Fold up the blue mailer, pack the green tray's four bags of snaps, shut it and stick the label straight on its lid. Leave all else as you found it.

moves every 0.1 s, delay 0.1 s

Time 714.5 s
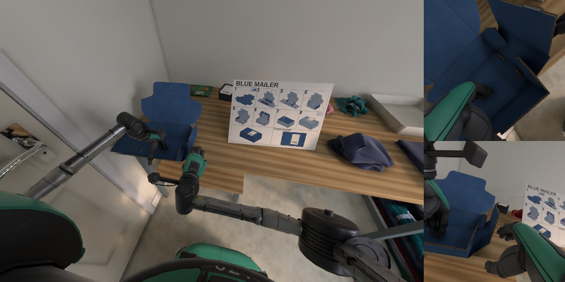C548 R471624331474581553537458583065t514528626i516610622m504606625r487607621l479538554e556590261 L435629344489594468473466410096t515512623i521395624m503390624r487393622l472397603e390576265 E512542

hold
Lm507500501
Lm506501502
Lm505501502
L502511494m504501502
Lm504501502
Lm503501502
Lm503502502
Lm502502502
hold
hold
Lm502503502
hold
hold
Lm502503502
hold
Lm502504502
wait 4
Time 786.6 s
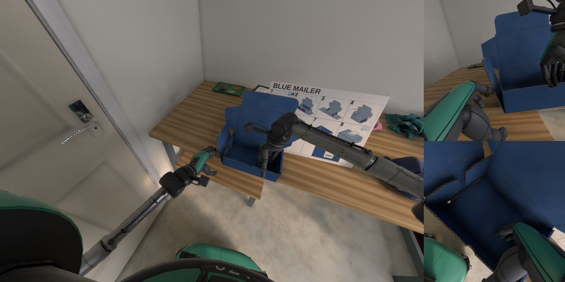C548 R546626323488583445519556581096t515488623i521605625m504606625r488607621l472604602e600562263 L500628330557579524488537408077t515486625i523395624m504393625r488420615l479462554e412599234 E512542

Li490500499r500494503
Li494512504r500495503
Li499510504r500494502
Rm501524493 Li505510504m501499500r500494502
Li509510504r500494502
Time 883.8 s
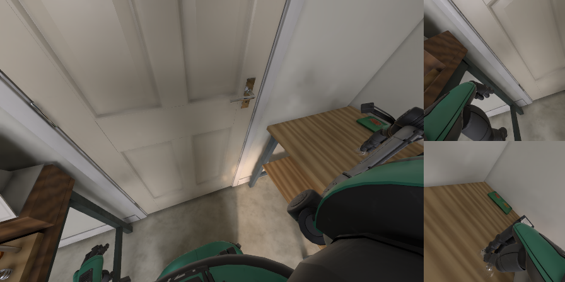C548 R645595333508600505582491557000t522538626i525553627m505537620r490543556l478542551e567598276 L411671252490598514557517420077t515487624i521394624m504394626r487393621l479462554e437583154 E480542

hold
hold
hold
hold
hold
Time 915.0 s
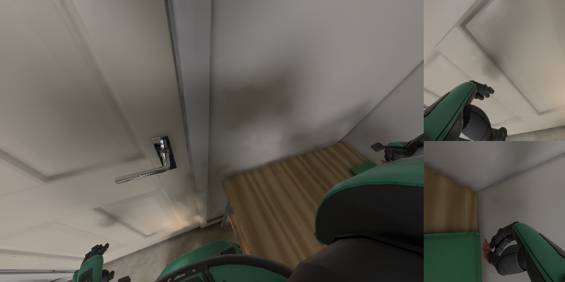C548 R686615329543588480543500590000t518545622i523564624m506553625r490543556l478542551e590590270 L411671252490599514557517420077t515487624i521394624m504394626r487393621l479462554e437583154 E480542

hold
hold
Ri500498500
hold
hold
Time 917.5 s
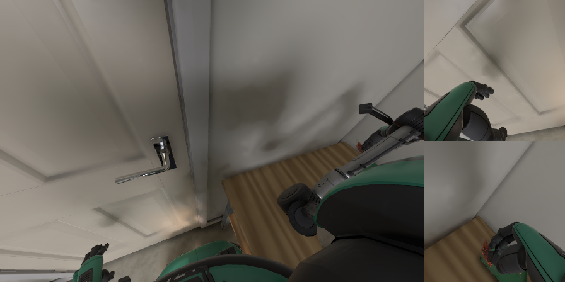C548 R643595331507600505582491557000t517546621i523563624m506551625r490543556l478542551e561597279 L411671252490599514557517420077t515487624i521394624m504394626r487393621l479462554e436583154 E480542

hold
B499502500
B496506500
B493512500
B490517500
B487521500
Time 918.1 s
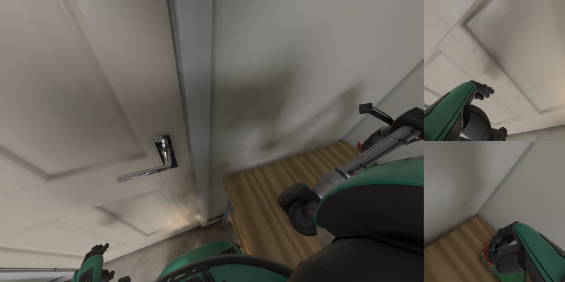C548 R643596331507600505582491557000t517546621i523563624m506551625r490543556l478542551e560597278 L411671252490599514557517419077t515487624i521394624m504394626r487393621l479462554e435582152 E480543

B485525499
B483530499
B480533499
B477537500
B476540500
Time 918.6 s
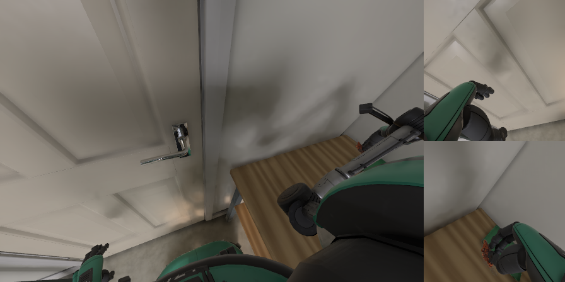C548 R643596331507600505582491557000t517546622i523563624m506551625r490543556l478542551e561597279 L411671252490599514557517419077t515487624i521394624m504394626r487393621l479462554e436582153 E480542

B475543500
B473545499
B472547499
B471548499
B471548499
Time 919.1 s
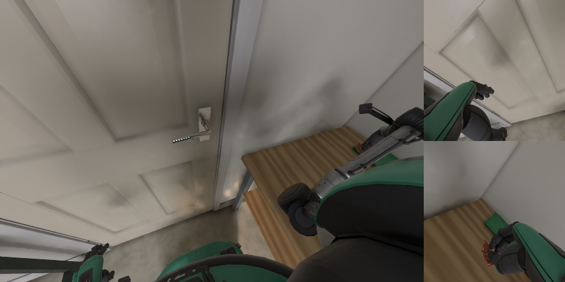C548 R643595331507600505582491557000t517546622i523563624m506551625r490543556l478542551e561597279 L411671252490599514557517420077t515487624i521394624m504394626r487393621l479462554e436583153 E480542

B471549499
B471548500
B471548500
B472546499
B474544499
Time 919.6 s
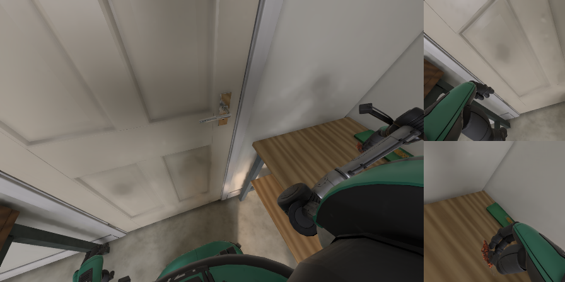C548 R643595331507600505582491557000t517546622i523563624m506551625r490543556l478542551e561597279 L411671252490599514557517420077t515487624i521394624m504394626r487393621l479462554e437583154 E480542

B475541500
R501501501 B476539500
B478536499
B481533499
B483529500
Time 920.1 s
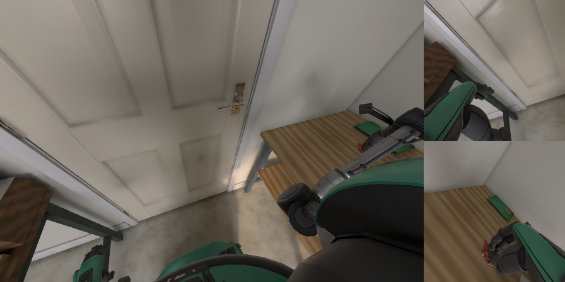C548 R643595331507600505582491557000t517546622i523563624m506551624r490543556l478542551e560597278 L411671252490599514557517420077t515487624i521394624m504394626r487393621l479462554e435583152 E480542

B486524500
B488519500
B491515499
B494510500
hold
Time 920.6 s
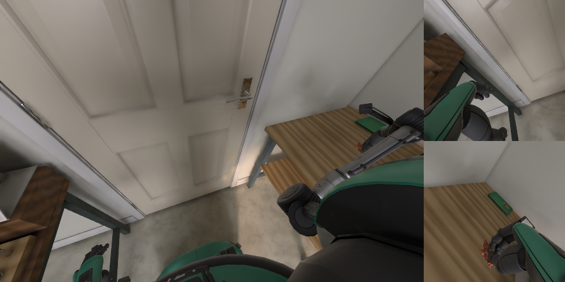C548 R643595332507600505582491557000t517546622i523563624m506551624r490543556l478542551e561597280 L411671252490599514557517420077t515487624i521394624m504394626r487393621l479462554e437583154 E480542

hold
hold
hold
hold
hold
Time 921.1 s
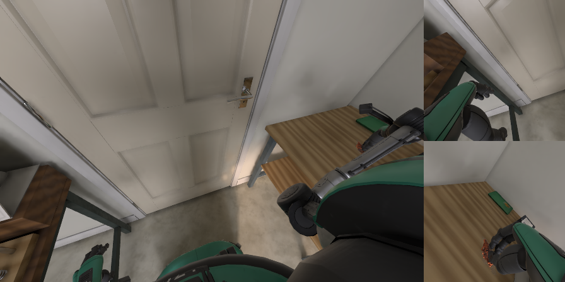C548 R643596331507600505582491557000t517546622i523563624m506551624r490543556l478542551e561597279 L411671252490599514557517420077t515487624i521394624m504394626r487393621l479462554e436583153 E480542

hold
hold
hold
hold
R491504480
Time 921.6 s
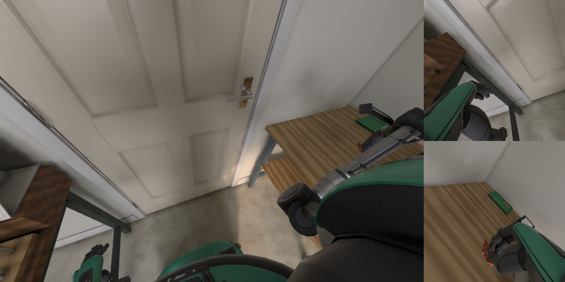C548 R643595331507600505582491557000t517546622i523563624m506550624r490543556l478542551e561597279 L411671252490599514557517420077t515487624i521394624m504394626r487393621l479462554e436583154 E480542

R482508461
R479510451501499499500
R483510449
R490510448
R498508448499500501500e494508470
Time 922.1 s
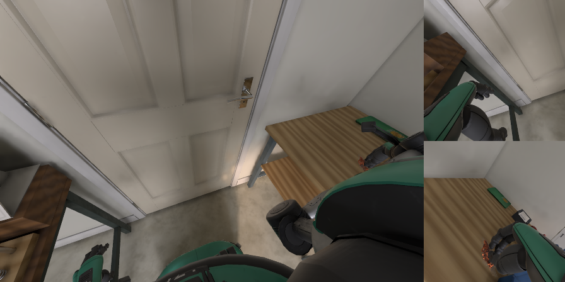C548 R636599314509599506581489558000t517546622i523563624m506550624r490543556l478542551e551603269 L411671252490599514557517420077t515487624i521394624m504394626r487393621l479462554e437583154 E480542

R508506448e506507472
R515504448499501502500e513504478
R519503449499501502500e516502484
R520502450498501502500
R520502451
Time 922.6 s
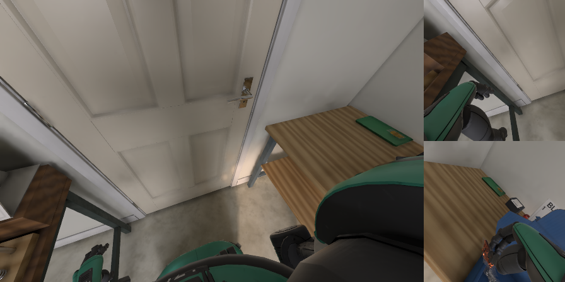C548 R640602287506600505582492557000t517546622i523563624m506550624r490543556l478542551e553606256 L411671252490598514557517420077t515487624i521394624m504394626r487393621l479462554e437583154 E480542

R520502451498501502500
R520502450
R520504452499501501500
R519512458499501501500
R517521467
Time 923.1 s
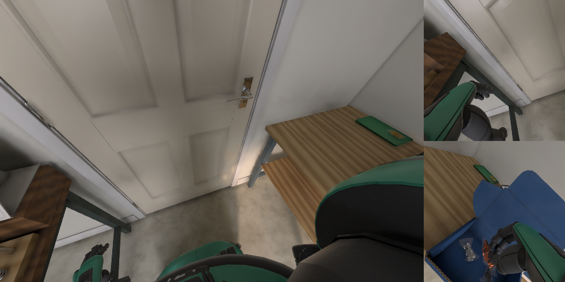C548 R650604261504600503583495556000t517546622i523563624m506550624r490543556l478542551e563606247 L411671252490599514557517420077t515487624i521394624m504394626r487393621l479462554e437583154 E480542

R513531479e497500495
R510535490e492501501
R506532498
R503526500
R501521500
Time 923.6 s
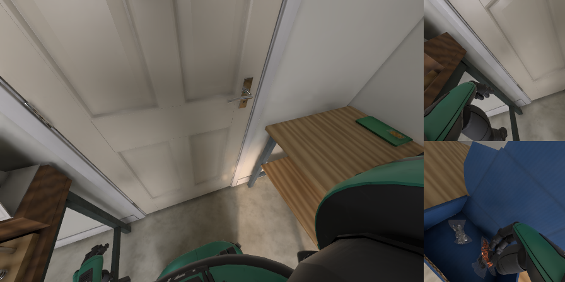C548 R657619251502600502583497556000t517546622i523563624m506550624r490543556l478542551e562606244 L411671252490599514557517420077t515487624i521394624m504394626r487393621l479462554e437583154 E480542

R501519500
R501511501
R500504501
hold
hold
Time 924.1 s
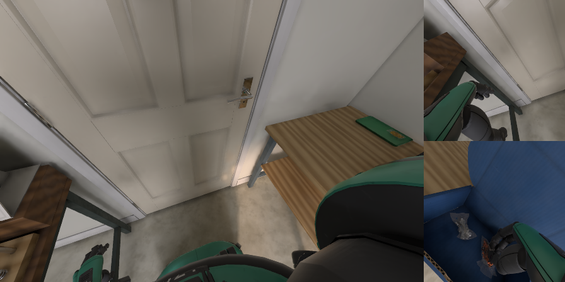C548 R658627252503600502583497556000t517546622i523563624m506550624r490543556l478542551e560606244 L411671252490598514557517420077t515487624i521394624m504394626r487393621l479462554e437583154 E480542

hold
hold
hold
hold
hold
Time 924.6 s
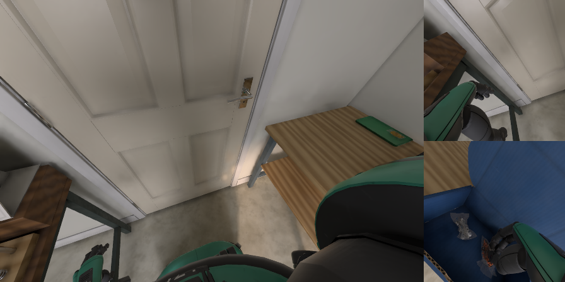C548 R658627252503600502583496556000t517546622i523563624m506550624r490543556l478542551e560606244 L411671252490599514557517420077t515487624i521394624m504394626r487393621l479462554e437583154 E480542

hold
hold
hold
hold
hold
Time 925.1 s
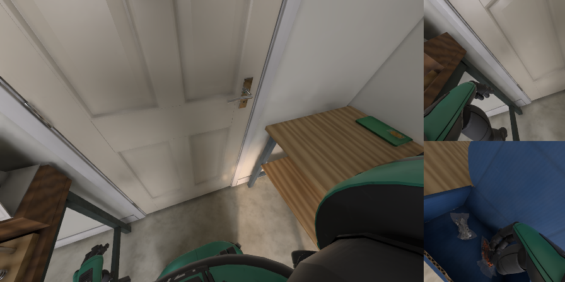C548 R658627252503600502583496556000t517546622i523563624m506550624r490543556l478542551e560606244 L411671252490599514557517420077t515487624i521394624m504394626r487393621l479462554e437583154 E480542

hold
hold
hold
hold
hold
hold
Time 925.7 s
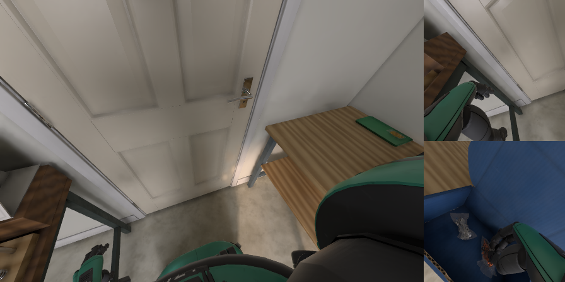C548 R658626252503600502583496556000t517546622i523563624m506550624r490543556l478542551e560606244 L411671252490599514557517420077t515487624i521394624m504394626r487393621l479462554e437583154 E480542

hold
hold
hold
hold
Rm500496498
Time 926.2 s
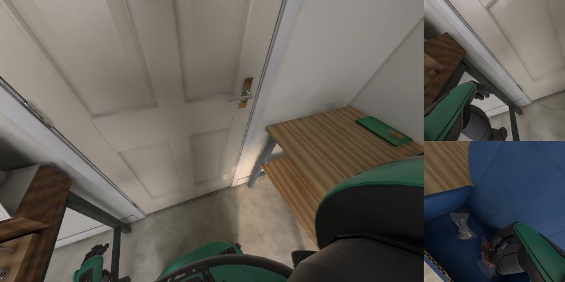C548 R658626252503600502583496556000t518546622i523563624m506550624r490543556l478542551e560606244 L411671252490599514557517420077t515487624i521394624m504394626r487393621l479462554e437583154 E480542

hold
hold
Ri500498500
hold
hold
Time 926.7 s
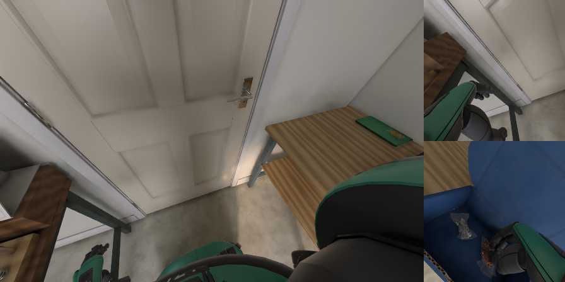C548 R658626252503600502583496556000t518546622i523564624m506550624r490543556l478542551e560606244 L411671252490599514557517420077t515487624i521394624m504394626r487393621l479462554e437583154 E480542

hold
Rt499507498
hold
hold
Ri500497499m499496498
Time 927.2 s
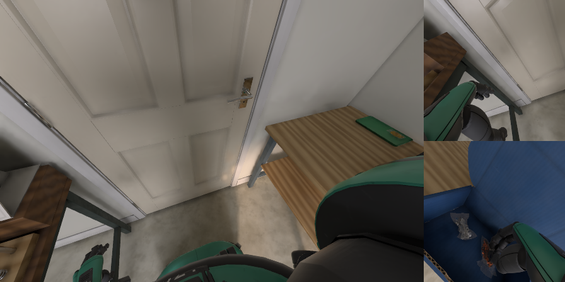C548 R658626252503600502583496556000t518547622i523564624m506550624r490543556l478542551e560606244 L411671252490599514557517420077t515487624i521394624m504394626r487393621l479462554e437583154 E480542

Rt498505498i500498500
Rt498503499i500499500m500497499
Rt498502499m500498499
Rt498501500i499500500m500499500
Rt498500500i500501500r500499501l500499501
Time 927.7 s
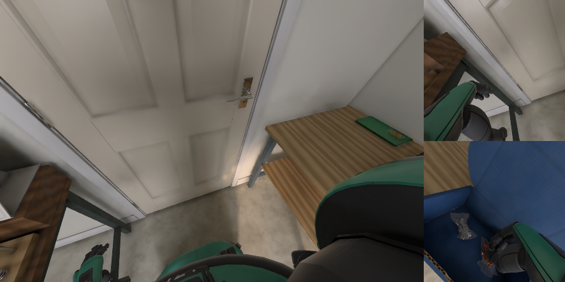C548 R658626252503600502583496556000t518546623i523563625m506549624r490543556l478542551e560606244 L411671252490599514557517420077t515487624i521394624m504394626r487393621l479462554e437583154 E480542

Rt498498500r500499502l501499502
Rm501500500r500499503l501499503
Rt498498501i500501501m501501501r500499504l501499503
Rt498500500l500499503
Rt499503499i500499499m500499499r500500501l500500501
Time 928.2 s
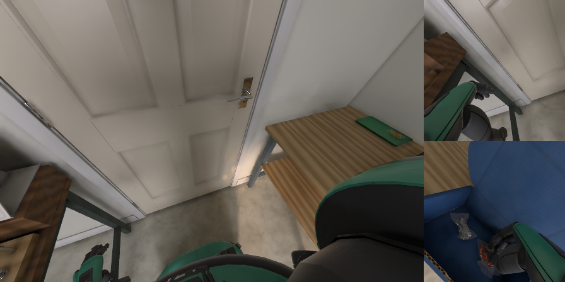C548 R658626252503600502583496556000t517544623i523565625m506549624r490542559l479541554e560606244 L411671252490599514557517420077t515487624i521394624m504394626r487393621l479462554e437583154 E480542

Rt499502499i500498499m499499499r500500499l500500499
Rt499500500i500499500
Rl501500500
R500501500t499498501i500502501m500502501r500500501
R500503500t498488502i500506500m501512502r500500502l500500502
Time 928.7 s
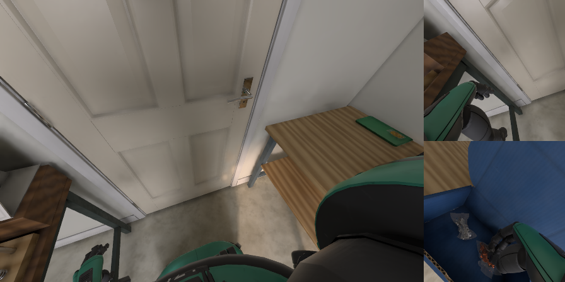C548 R658626252503600502583496556000t517545623i523564625m506549624r490542559l479540554e560606244 L411671252490599514557517420077t515487624i521394624m504394626r487393621l479462554e437583154 E480542

R500504500t498476502i500512500m501524502r500499505l500500503
Rt499473501i500513500m500526500r500499505l500500503
R500501500r500499503
Rt500491499r500500502l500500502
R499493500
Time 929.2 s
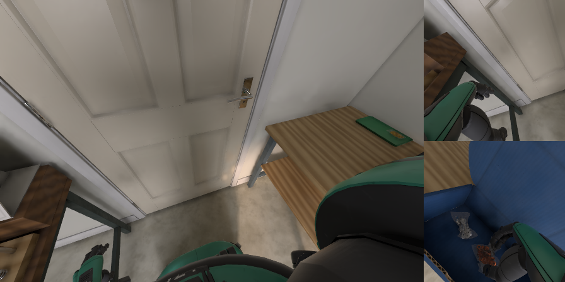C548 R658628252503600502583496556044t515518625i523578625m506576625r490540565l479540558e559606244 L411671252490599514557517420077t515487624i521394624m504394626r487393621l479462554e437583154 E480542

R498477500l500499501
R497462500
R494455501e515498500
R490456508e513498504
R485462520
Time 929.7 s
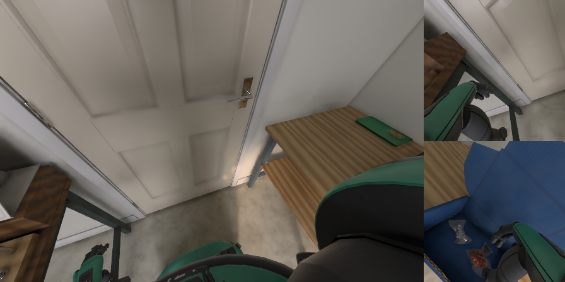C548 R656615252503600502583496556049t515515624i523579625m506578625r490541566l478539559e563606244 L411671252490598514557517420077t515487624i521394624m504394626r487393621l479462554e437583154 E480542

R482472533501499500500
R481485543501499499500
R480495548501499499500
R480498550501499499500
R481497551501499499500
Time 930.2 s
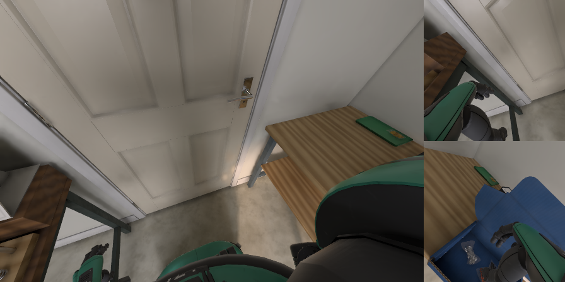C548 R647603269505600503582494556049t515515624i523579625m506578625r490541566l478539559e560606250 L411671252490599514557517420077t515487624i521394624m504394626r487393621l479462554e437583154 E480542

R481497551501499499500
R481498551501499499500
R482497551502499498500e485498519
R486496552e491496521
R493495553e500495523
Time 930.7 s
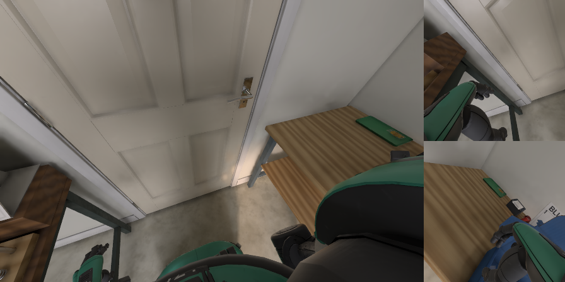C548 R637601295507600505581491558049t515515624i523579625m506578625r490541566l478539559e552606258 L411671252490598514557517420077t515487624i521394624m504394626r487393621l479462554e437583154 E480542

R502494553
R510493552
R517492551
R520491550500500501500
R518492540
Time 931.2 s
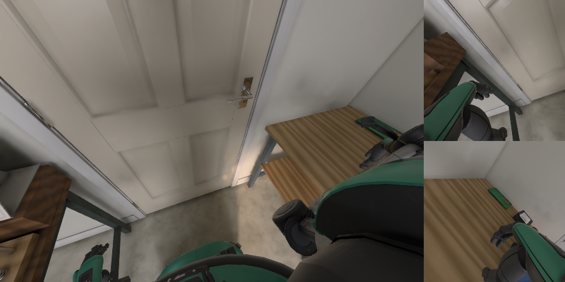C548 R639598322508600505581491558049t515515624i523579625m506578625r490541566l478539559e558601271 L411671252490599514557517420077t515487624i521394624m504394626r487393621l479462554e437583154 E480542

R510495521
hold
hold
hold
hold
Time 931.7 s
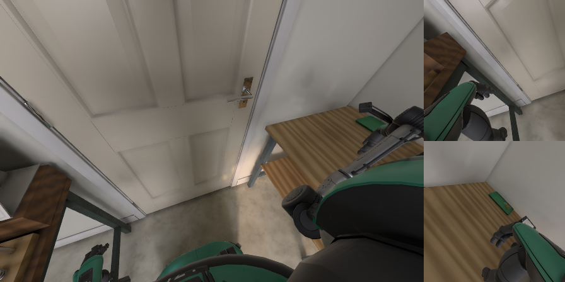C548 R644596333507600505581492558049t515515624i523579625m506578625r490541566l478539559e564597278 L411671252490599514557517420077t515487624i521394624m504394626r487393621l479462554e437583154 E480542

R500501500500501500500
B502497500
B506490500
R501500501 B511481500
B516473500
